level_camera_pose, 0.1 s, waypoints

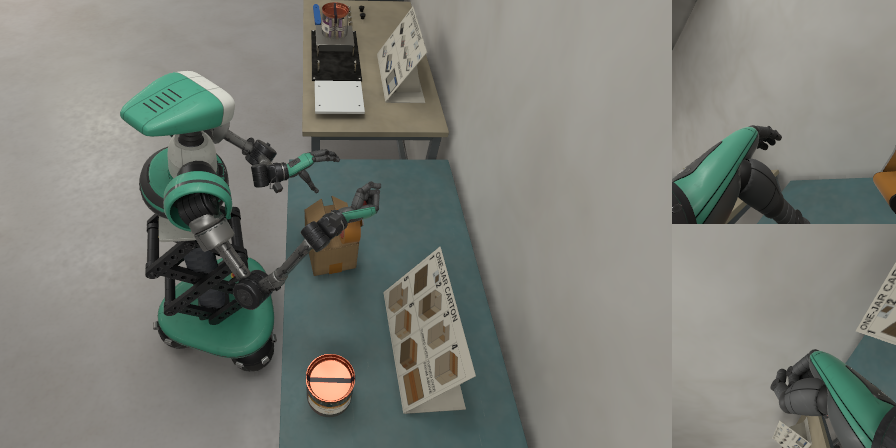R 131 915 918, 23 -37 90, 94 31 -11, 0, tips 35 66 101, 20 42 63, 5 40 64, -10 37 60, -23 34 59. L 11 1119 1142, 79 61 8, -52 73 -44, 96, tips 15 16 121, 21 -112 121, 4 -113 122, -13 -112 119, -28 -110 98. Base. Camera 2209, 3 77 64, 100 -4 0
R533729480523463590594531489000t500500500i500500500m500500500r500500500l500500500 L503780536579561508448573456096t500500500i500500500m500500500r500500500l500500500 B500500500

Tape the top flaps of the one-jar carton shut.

R533731467523462590594531489000t500501500i501500500r500507492l501508486 L503785536564577504430560460096t500494503i500506503m500507503r500506503l500506504 B500500501
